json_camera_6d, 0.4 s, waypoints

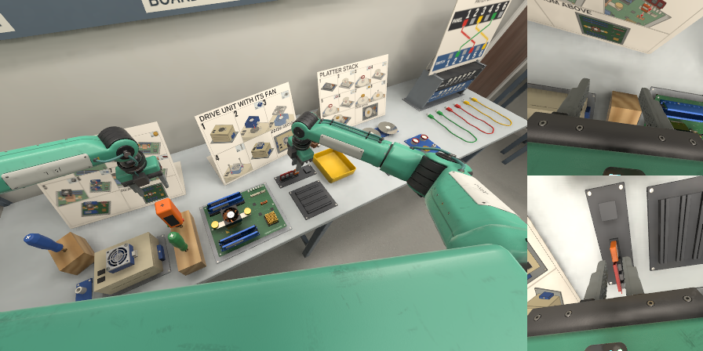R 135 -42 834, 0 58 81, 43 74 -52, 22. L -371 43 687, -1 59 81, 90 -34 26, 70. Base. Camera 1581, 0 -59 -81
{"right": {"position": [0.135, -0.042, 0.834], "rotation": [0.903, -0.348, 0.252, 0.430, 0.737, -0.522], "gripper": 0.022}, "left": {"position": [-0.371, 0.043, 0.687], "rotation": [-0.426, -0.735, 0.528, 0.905, -0.338, 0.259], "gripper": 0.070}, "base": [0.000, 0.000, 0.000]}

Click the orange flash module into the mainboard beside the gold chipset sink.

{"right": {"position": [0.140, -0.022, 0.867], "rotation": [0.903, -0.348, 0.252, 0.430, 0.725, -0.538], "gripper": 0.022}, "left": {"position": [-0.371, 0.043, 0.688], "rotation": [-0.426, -0.735, 0.528, 0.905, -0.338, 0.259], "gripper": 0.070}, "base": [0.000, 0.000, 0.000]}
